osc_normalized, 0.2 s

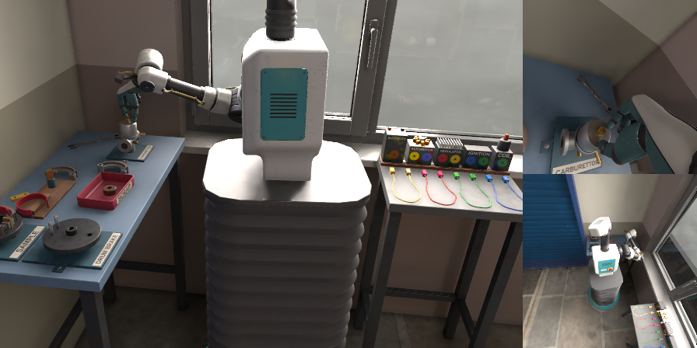R 458 -476 130, 0 0 -100, 78 -63 0, 10, tips 15 29 125, 15 65 125, 7 43 75, -10 41 66, -21 39 59. Base. Camera 52 1002 727, -2 -88 -47, -100 1 4

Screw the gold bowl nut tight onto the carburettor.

[0.033, 0.039, 0.001, 0.000, 0.000, 0.000, 0.80, 0.000, 0.000, 0.000, 0.000, 0.000, 0.000, 0.000, 0.000, 0.000, 0.000, 0.000, 0.000, 0.000, 0.000, 0.000, 0.000, 0.000, 0.000]
